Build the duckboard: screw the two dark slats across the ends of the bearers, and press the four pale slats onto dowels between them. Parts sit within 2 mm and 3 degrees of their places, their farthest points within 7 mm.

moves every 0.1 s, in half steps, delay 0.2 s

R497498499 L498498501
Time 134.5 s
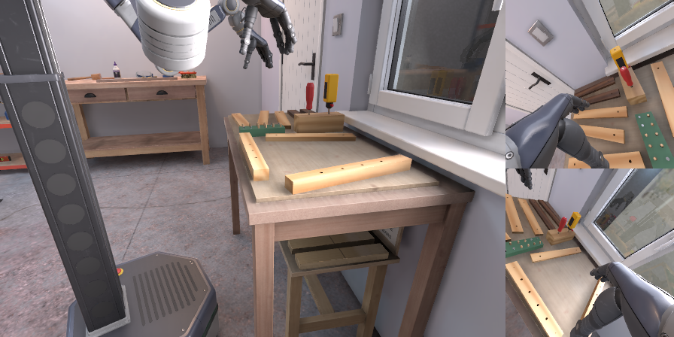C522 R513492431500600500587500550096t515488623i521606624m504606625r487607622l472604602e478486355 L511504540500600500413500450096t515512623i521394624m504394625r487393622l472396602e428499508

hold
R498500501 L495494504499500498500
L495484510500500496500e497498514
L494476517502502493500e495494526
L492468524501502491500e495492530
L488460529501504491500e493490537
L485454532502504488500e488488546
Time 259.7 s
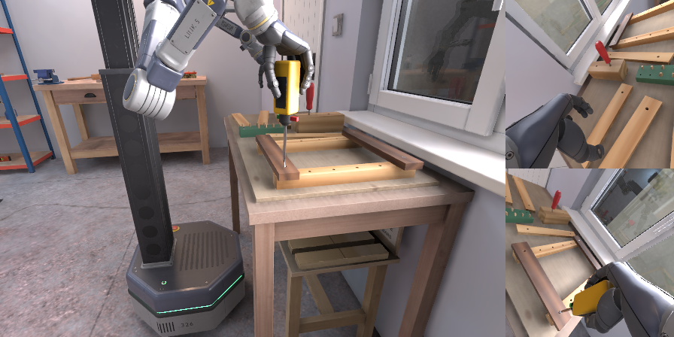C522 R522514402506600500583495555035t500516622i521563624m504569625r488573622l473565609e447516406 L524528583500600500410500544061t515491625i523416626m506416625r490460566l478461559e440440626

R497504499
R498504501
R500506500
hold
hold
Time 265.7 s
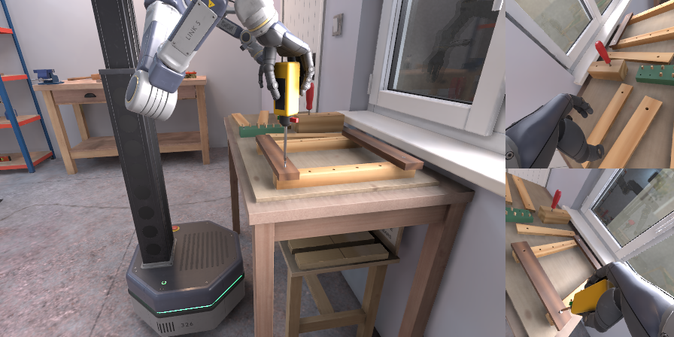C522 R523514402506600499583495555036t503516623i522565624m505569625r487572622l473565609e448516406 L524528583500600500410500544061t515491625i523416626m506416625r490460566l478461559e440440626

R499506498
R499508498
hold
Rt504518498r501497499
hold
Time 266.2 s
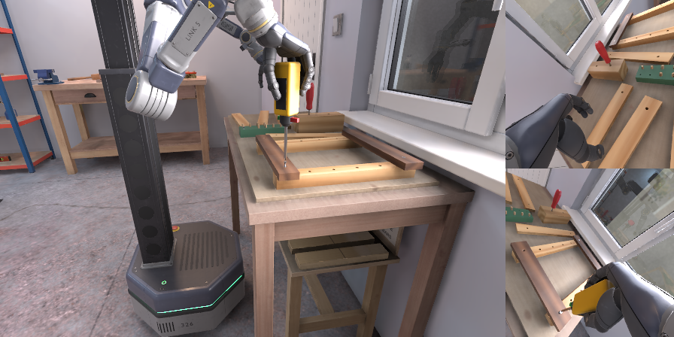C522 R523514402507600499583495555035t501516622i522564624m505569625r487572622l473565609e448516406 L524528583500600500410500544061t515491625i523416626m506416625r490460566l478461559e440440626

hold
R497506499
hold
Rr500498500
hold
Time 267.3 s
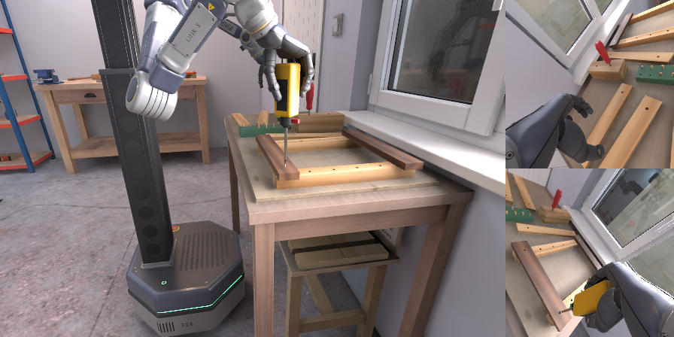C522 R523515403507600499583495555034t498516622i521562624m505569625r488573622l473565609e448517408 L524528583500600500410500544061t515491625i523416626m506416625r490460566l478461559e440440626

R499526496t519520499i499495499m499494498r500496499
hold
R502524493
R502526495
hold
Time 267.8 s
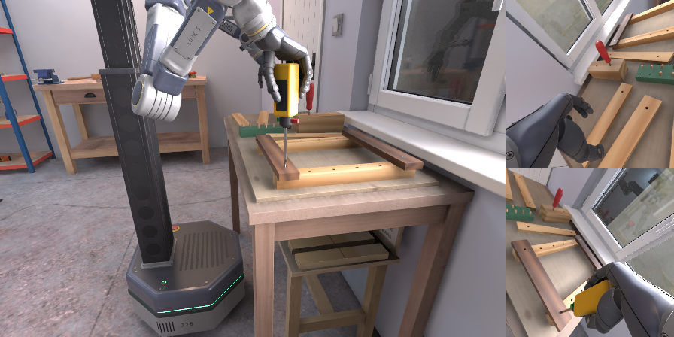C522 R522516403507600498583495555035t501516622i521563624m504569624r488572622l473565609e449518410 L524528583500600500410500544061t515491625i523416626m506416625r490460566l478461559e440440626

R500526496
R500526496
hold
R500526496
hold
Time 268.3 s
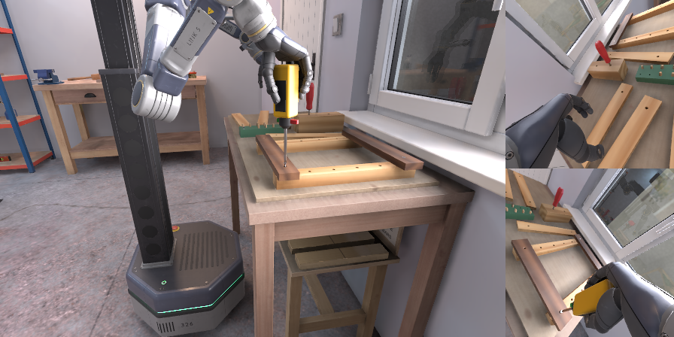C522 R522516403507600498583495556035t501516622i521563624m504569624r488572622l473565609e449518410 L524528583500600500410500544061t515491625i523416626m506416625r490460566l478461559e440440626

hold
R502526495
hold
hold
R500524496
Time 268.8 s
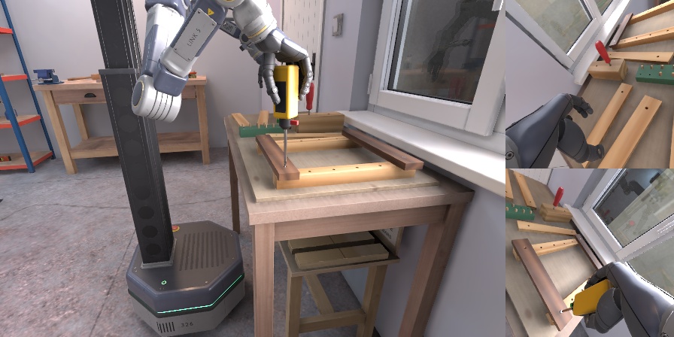C522 R522517403507600498583495556035t501516622i521563624m504569624r488572622l473565609e449519410 L524528583500600500410500544061t515491625i523416626m506416625r490460566l478461559e440440626

hold
hold
R500522496505502502500
hold
R500522496
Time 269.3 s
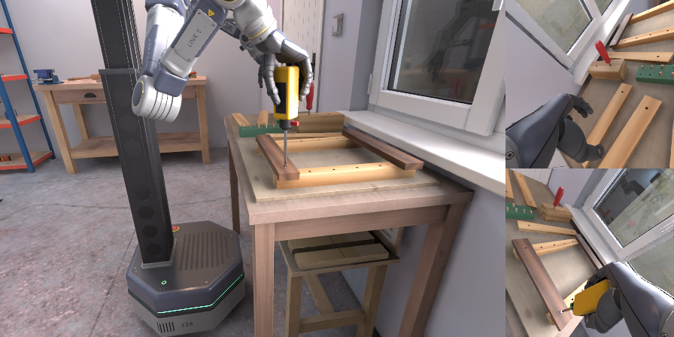C522 R522517403507600498583495556035t501516622i521563624m504569624r488572622l473565609e449519410 L524528583500600500410500544061t515491625i523416626m506416625r490460566l478461559e440440626

hold
hold
R501522497
hold
R500522496
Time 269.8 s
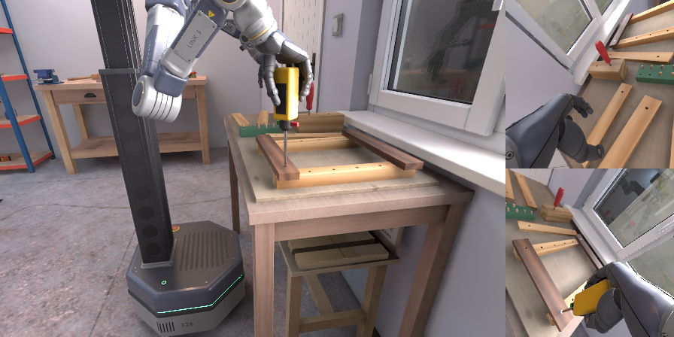C522 R522518403507600499583495556035t500516622i521563624m504569624r488572622l473565609e449519410 L524528583500600500410500544061t515491625i523416626m506416625r490460566l478461559e440440626

hold
hold
R500522496
hold
hold
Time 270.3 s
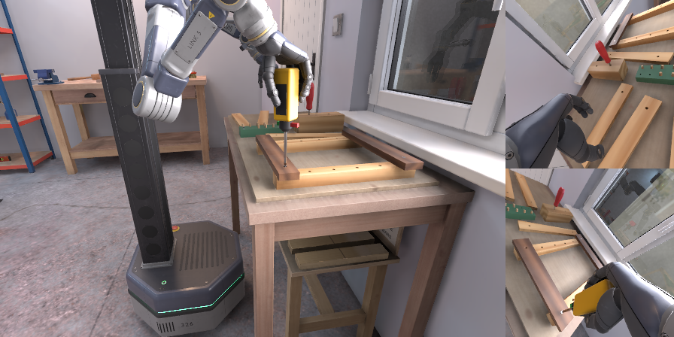C522 R522518403507600499583495556035t500516622i521563624m504569624r488572622l473565609e449519411 L524528583500600500410500544061t515491625i523416626m506416625r490460566l478461559e440440626

hold
R500522496
hold
hold
Re504512520
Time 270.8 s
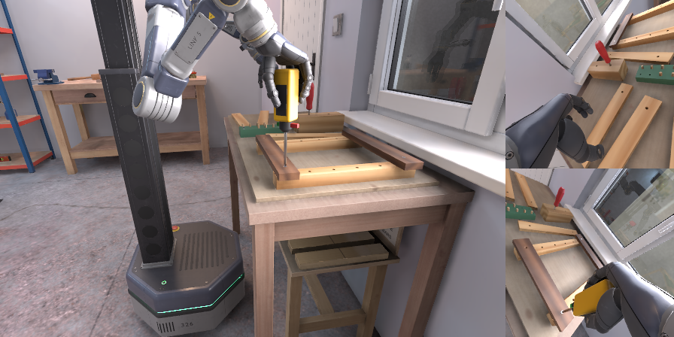C522 R522518403507600499583495556035t500516622i521563624m505569624r488572622l473565609e449519411 L524528583500600500410500544061t515491625i523416626m506416625r490460566l478461559e440440626

R500522494
R500522496e506512521
Re505512519
R500522496
hold
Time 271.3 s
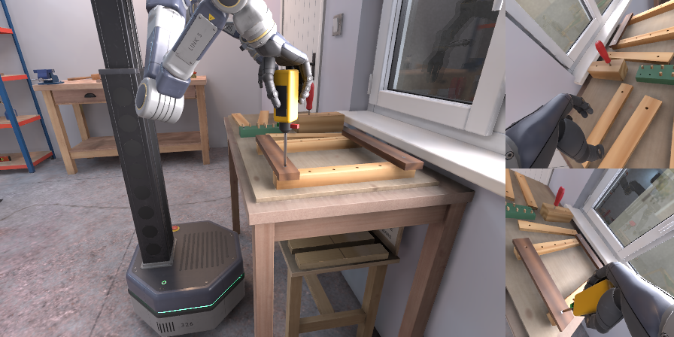C522 R522519403507600499582495556034t497516621i521561624m505569624r488573622l473565609e451520413 L524528583500600500410500544061t515491625i523416626m506416625r490460566l478461559e440440626

hold
hold
R500522496
R500524496
hold
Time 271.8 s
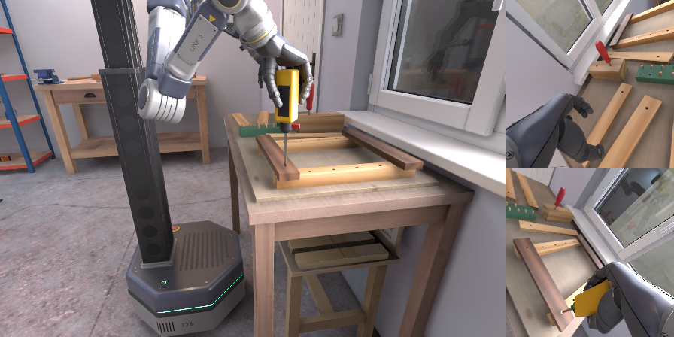C522 R522519403507600499582495557033t495516621i521560623m505569624r488573622l473565609e451520413 L524528583500600500410500544061t515491625i523416626m506416625r490460566l478461559e440440626

hold
R502524493
hold
hold
R500526496
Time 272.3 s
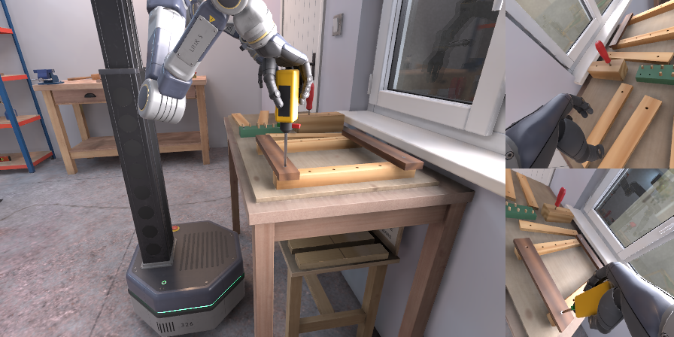C522 R522519403508600499582495557033t493517620i521560623m505569624r487573622l473565609e451520413 L524528583500600500410500544061t515491625i523416626m506416625r490460566l478461559e440440626

hold
R500526494
R500526494
hold
R500528494
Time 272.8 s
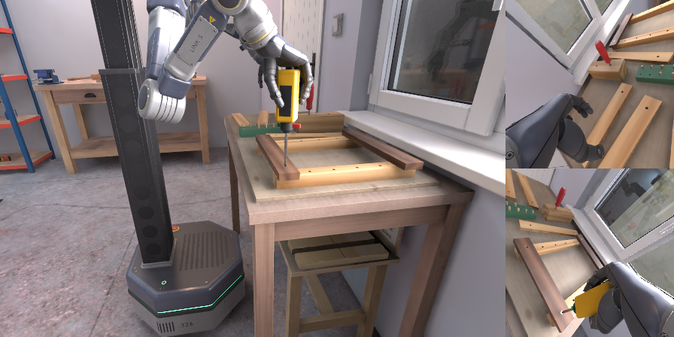C522 R522519403508600499582494557032t492517620i521559623m506570624r487573622l473565609e451521413 L524528583500600500410500544061t515491625i523416626m506416625r490460566l478461559e440440626

hold
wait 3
R500530494
hold
hold
hold
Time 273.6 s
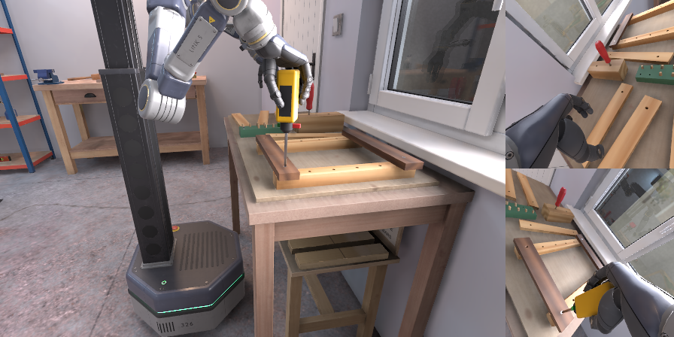C522 R522519403508600498582494557032t491517619i521559623m506570624r487572622l473565609e451521413 L523528583500600500410500544061t515491625i523416626m506416625r490460566l478461559e440440626

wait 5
R502516495 L498500501
R502500495 L494500507
R500482496503504503500
R501464497503500503500t518519500m499493499 L498498501
R510448505501490502500t502519497i499488496
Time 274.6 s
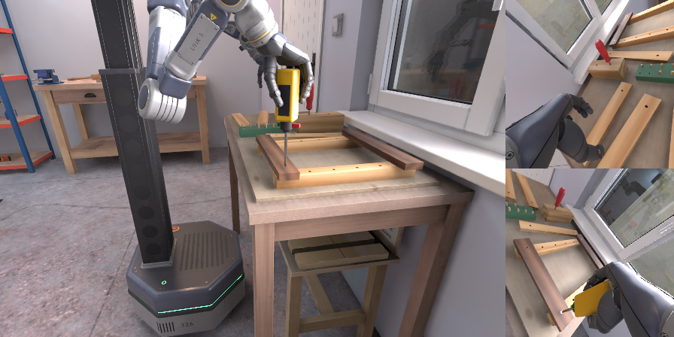C522 R523517402506600500582496557037t509516623i521567625m504570625r487570622l473565609e452519411 L523528584500600500410500544061t515491625i523416626m506416625r490460566l478461559e438441627

R522440513499480503500t495519496i499486495m500494498
R542450520500474504500e545446439
R560462526500472504500e542436436
R562472527499474503500i499489497m501493498e537434442
R554478524501478502500e533436453
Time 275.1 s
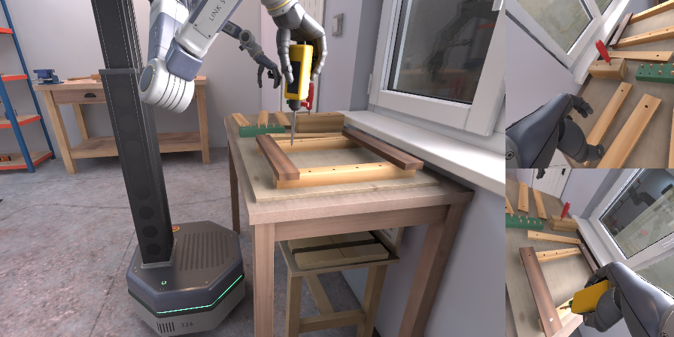C522 R532505406502600500570499571036t502516623i521565624m504570625r487572622l473565609e462506395 L523528584500600500410500544061t515491625i523416626m506416625r490460566l478461559e438441627

R540482519501484502500e525448466
R524486512500488500500e523466482
R511492506e512486493
hold
hold
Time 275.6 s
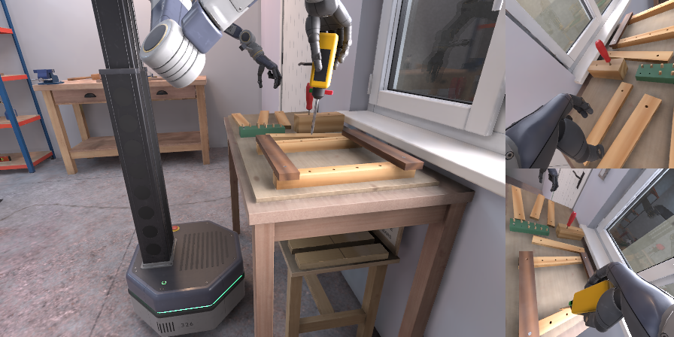C522 R543501411500600500559500581036t502516623i521565625m505570625r487572622l473565609e468494387 L523528584500600500410500544061t515491625i523416626m506416625r490460566l478461559e438441627

hold
Rt503518497i500490497r501498500
hold
L497502503
hold
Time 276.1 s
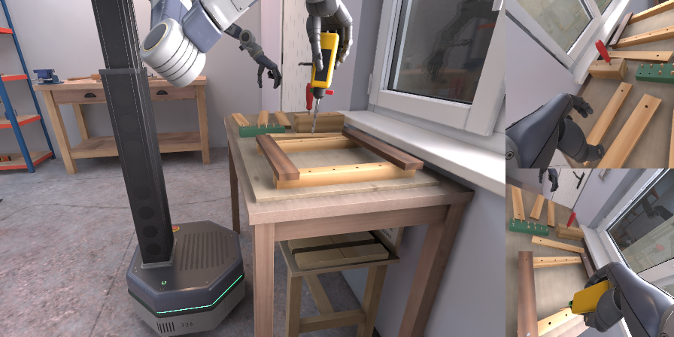C522 R543501411500600500559500581036t502517623i522564625m505570626r488572622l473565609e468494387 L523528584500600500410500544061t515491625i523416626m506416625r490460566l478461559e438441627

hold
hold
B496501500
B483502500
L496498501 B468504500
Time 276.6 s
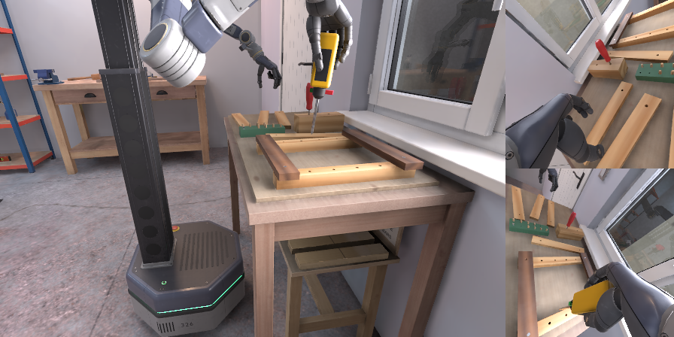C522 R542501411500600500559500581036t501517623i522564625m505570626r488573622l473565609e467495387 L523528585500600500410500544061t515491625i523416626m506416625r490460566l478461559e437441627

L487494501 B458506500
R483490500499500498500 B458506499
B467505499
B483502500
hold
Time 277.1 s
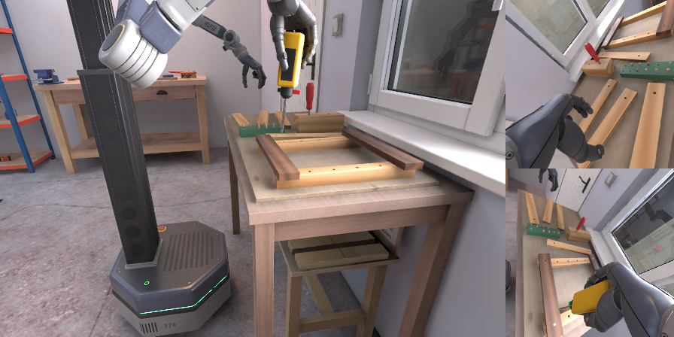C522 R518500410501600500559499581036t501516622i522564625m505570626r488572622l473565609e447495387 L499527584501600500410501544061t515491625i523416626m506416625r490460566l478461559e417441626

hold
hold
hold
hold
hold
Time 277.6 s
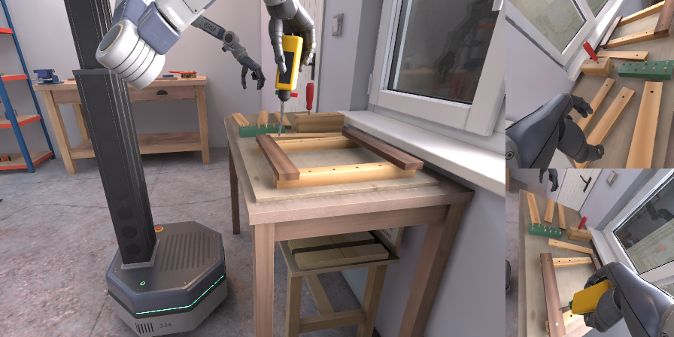C522 R522501410500600500559500581036t501516622i522564625m505570626r488572622l473565609e447494387 L503528584500600500410500544061t515491625i523416626m506416625r490460566l478461559e417441626

hold
hold
hold
R491498521
R481498544
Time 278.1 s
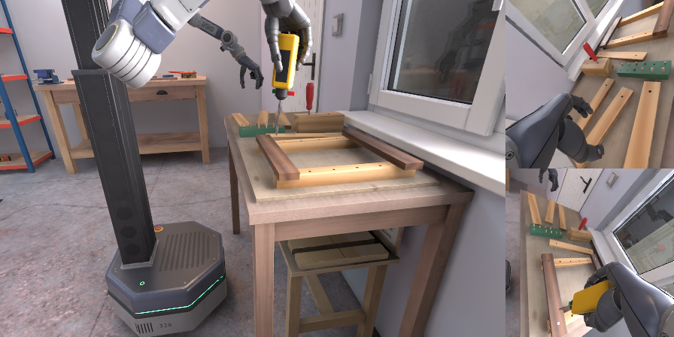C522 R521501411500600500559500581036t501516622i522564625m505570626r488572622l473565609e447494387 L502528584500600500410500544061t515491625i523416626m506416625r490460566l478461559e416442626

R474500570501498497500
R471502591
R470504598501498497500e501524519
R470506598e503520518
R470504598501498497500e510520520
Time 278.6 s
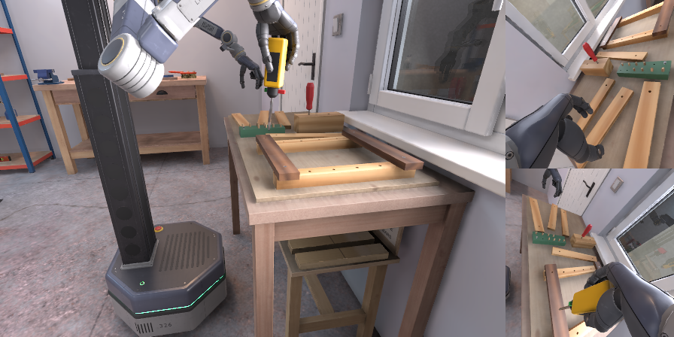C522 R515503433502600500558499581036t501516622i522564625m505570626r488572622l473565609e446501391 L502528584500600500410500544061t515491625i523416626m506416625r490460566l478461559e416441626

R468504599501496497500e517518521
R468504599e523516521
R470504598501498497500e530512521
R470504598e537508522
R467504597501498497500e544504524
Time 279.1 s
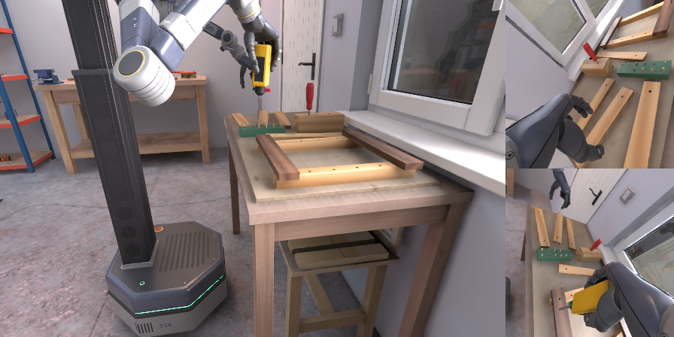C522 R507505461504600501556497583036t501516622i522564625m505570626r488572622l473565609e452506397 L502528584500600500410500544061t515491625i523416626m506416625r490460566l478461559e416441626

R467504597e550502528
R470506598501498497500e559498535
R470504598e566496541
R469504596501498497500e569492550
R468504594501496497500e568492557
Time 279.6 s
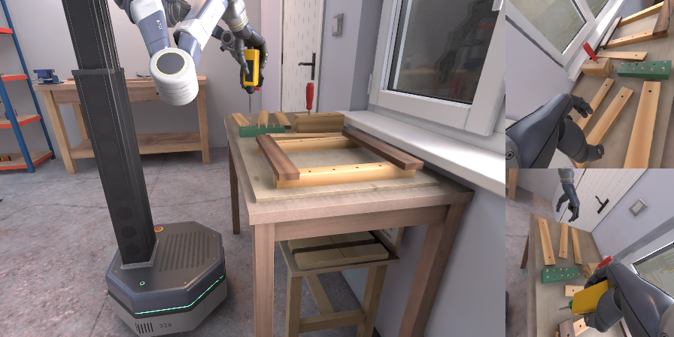C522 R500507489505600501555496584036t501516622i522564625m505570626r488572622l473565609e467505406 L502528584500600500410500544061t515491625i523416626m506416625r490460566l478461559e416441626

R471504589e564490563
R474508577e551494557
R479514562501498497500e531500546
R485528543e504514526
R490538523e483524507
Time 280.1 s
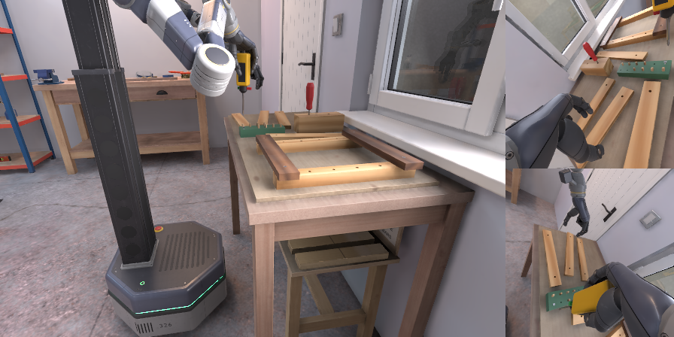C522 R494510509507600502553495585036t501516622i522564625m505570626r488572622l473565609e482503422 L502528584500600500410500544061t515491625i523416626m506416625r490460566l478461559e416441626

R495536509502500499500e474524495
R497528499e476516488
R497514497
hold
R499498498
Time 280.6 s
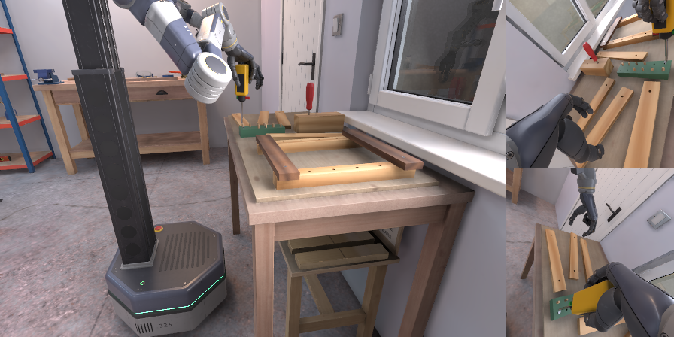C522 R493518513507600503553494585036t501516622i522564625m505570626r488572622l473565609e477508422 L502528584500600500410500544061t515491625i523416626m506416625r490460566l478461559e416441626

hold
hold
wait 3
R499498496
hold
hold
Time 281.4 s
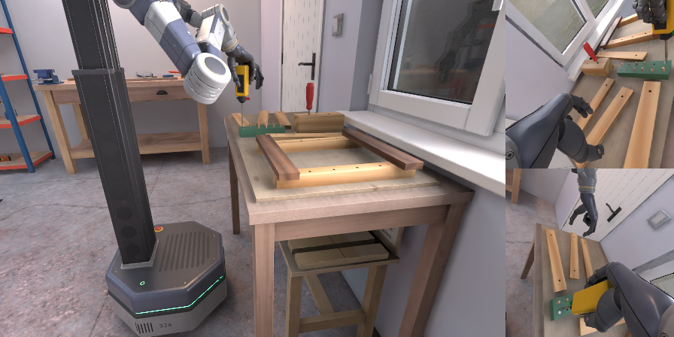C522 R493518513507600502553494585036t501516622i522564625m505570626r488572622l473565609e477508421 L502528584500600500410500544061t515491625i523416626m506416625r490460566l478461559e416441626

hold
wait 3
R503500490
R507502484
R504506488
R500508496
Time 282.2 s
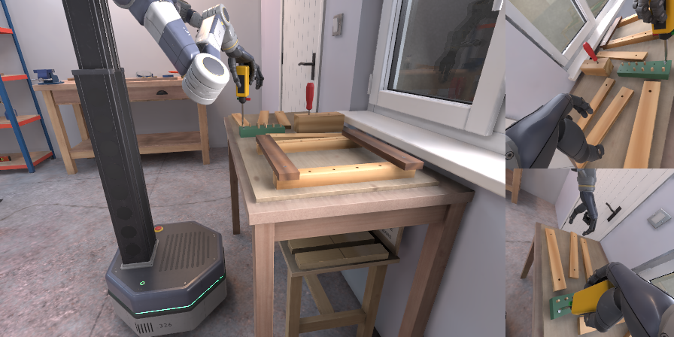C522 R494519511507600502553494585036t501516622i522564625m505570626r488572622l473565609e475509420 L502528584500600500410500544061t515491625i523416626m506416625r490460566l478461559e416441626

R499510498
R497510499
R497512499
R499512496i499492498
hold
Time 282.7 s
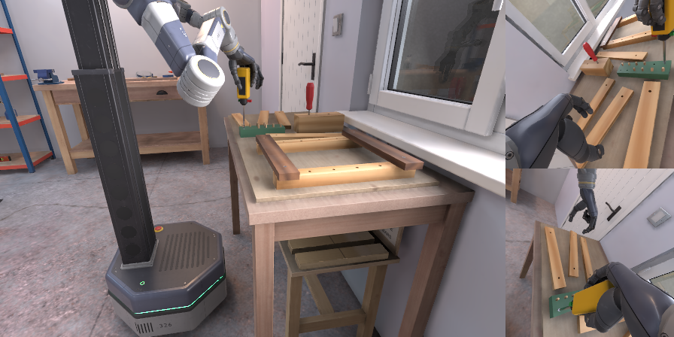C522 R494521511508600503552493585035t500516622i522563624m505570625r488572622l473565609e473510419 L502528584500600500410500544061t515491625i523416626m506416625r490460566l478461559e416441626

hold
hold
hold
hold
R497506499
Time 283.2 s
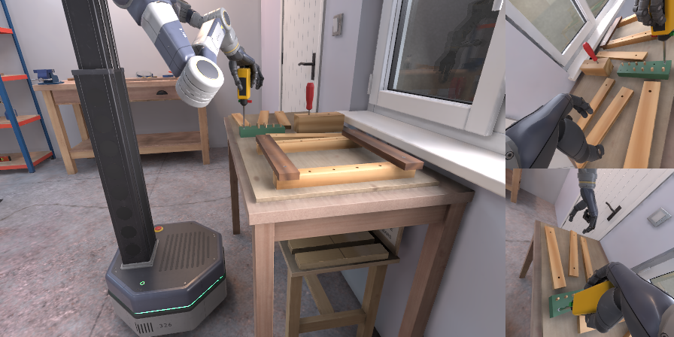C522 R494521511508600503552493585035t499516622i521563624m505570625r488573622l473565609e473510419 L502528584500600500410500544061t515491625i523416626m506416625r490460566l478461559e417441626

R497492499
R499478498
R499464498
R497456497
R495456498
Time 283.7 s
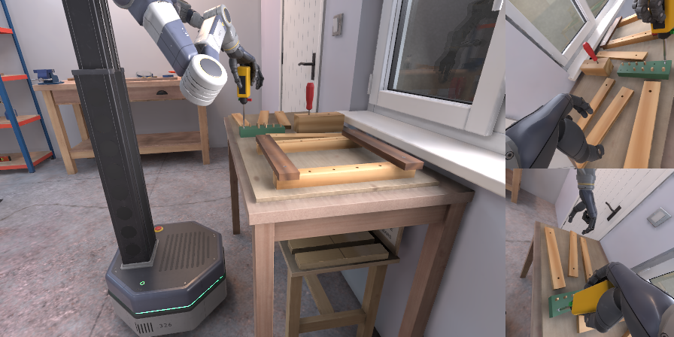C522 R494517511507600502552494585035t501516622i522564625m505570625r488572622l473565609e477508420 L502528584500600500410500544061t515491625i523416626m506416625r490460566l478461559e416441626

R497462499
R499478498
hold
hold
hold
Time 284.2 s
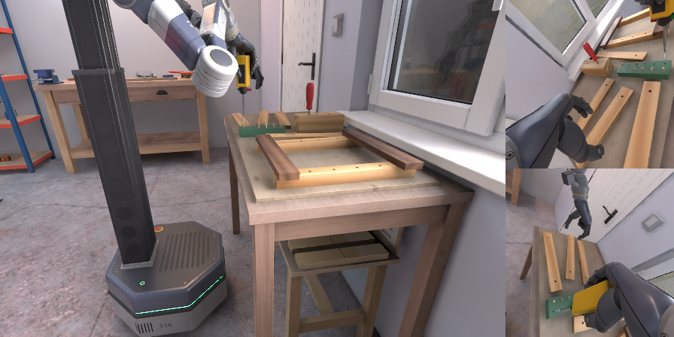C522 R494510511507600503552494585036t501516622i522564625m505570625r488572622l473565609e482504423 L502528584500600500410500544061t515491625i523416626m506416625r490460566l478461559e416441626

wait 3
R499476496499496498500e519484499
R500456489499494498500e530468499
R508450467500488500500
R520456441500484500500
R527472416499482498500
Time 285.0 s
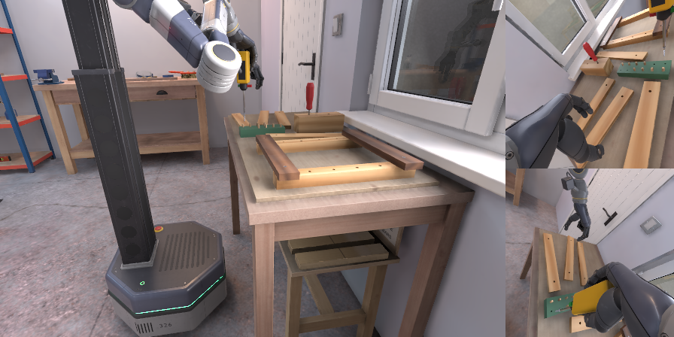C522 R495504509508600503549494587036t501516622i522564625m505570625r488572622l473565609e485500421 L502528584500600500410500544061t515491625i523416626m506416625r490460566l478461559e416441626

R531486404497478499500
R532490401497478499500
R532490401499478498500
R532492406497480499500e456498455
R532492412497480499500e468492463
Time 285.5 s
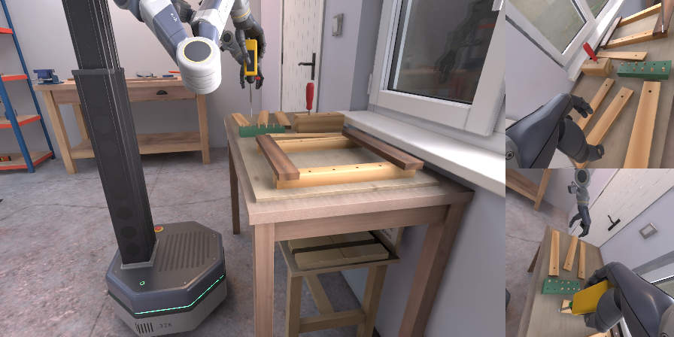C522 R503499485508600503532494595036t501516622i522564625m505570625r488572622l473565609e471501405 L502528584500600500410500544061t515491625i523416626m506416625r490460566l478461559e416441626

R526498423497482499500e475494475
R519506439497486499500e479500485
R514522458497488499500e478510494
R508536476499490498500e477518502
R502536488499494498500
